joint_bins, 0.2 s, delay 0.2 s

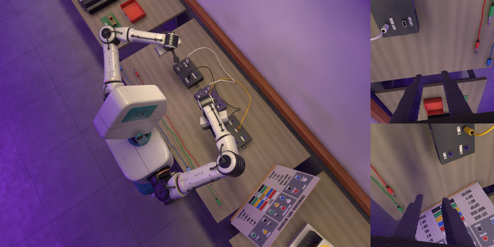R joints 124 17 -113 106 110 -101 15, 400 -167 237, 6 -51 -86, 88 -38 29, 36. L joints 128 60 -118 109 87 -110 -48, 417 430 255, 0 49 -87, -100 -2 -1, 36. Torso joints 404. Base. Camera 139 -371 1459, 11 29 -95, 84 -53 -6

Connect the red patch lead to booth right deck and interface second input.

129 127 112 141 125 126 114 71 127 144 115 146 103 123 129 71 128 128 128 128
